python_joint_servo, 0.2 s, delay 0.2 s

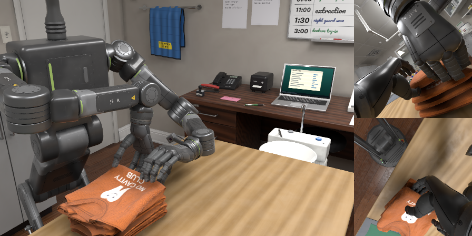R joints 86 5 -93 92 82 -102 -11, 376 -18 103, 11 -78 -62, -8 61 -79, 46, tips 15 16 124, 21 78 125, 4 78 125, -13 78 122, -28 80 109. L joints 40 30 -47 83 132 -48 -84, 484 1 101, 11 -78 -62, -9 61 -79, 47, tips 15 -16 124, 21 -78 125, 4 -78 125, -13 -78 122, -28 -80 109. Torso joints 323. Base. Camera 1080 -443 543, -70 63 -34, 68 74 -2
right.servo_j([1.506, 0.083, -1.619, 1.603, 1.434, -1.772, -0.186])
right.gripper.move(0.046)
right.move_thumb(0.015, 0.016, 0.124)
right.move_index(0.021, 0.078, 0.125)
right.move_middle(0.004, 0.078, 0.125)
right.move_ring(-0.013, 0.078, 0.122)
right.move_little(-0.028, 0.080, 0.109)
left.servo_j([0.697, 0.528, -0.812, 1.449, 2.301, -0.836, -1.469])
left.gripper.move(0.047)
left.move_thumb(0.015, -0.016, 0.124)
left.move_index(0.021, -0.078, 0.125)
left.move_middle(0.004, -0.078, 0.125)
left.move_ring(-0.013, -0.078, 0.122)
left.move_little(-0.028, -0.080, 0.109)
torso.move(0.323)
base.move(0.000, 0.000, 0.000)

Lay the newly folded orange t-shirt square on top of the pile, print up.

right.servo_j([1.503, 0.061, -1.619, 1.586, 1.433, -1.773, -0.181])
right.move_index(0.021, 0.077, 0.126)
right.move_little(-0.028, 0.079, 0.110)
left.servo_j([0.690, 0.540, -0.802, 1.453, 2.307, -0.848, -1.472])
left.gripper.move(0.046)
left.move_index(0.021, -0.077, 0.125)
left.move_little(-0.028, -0.079, 0.110)
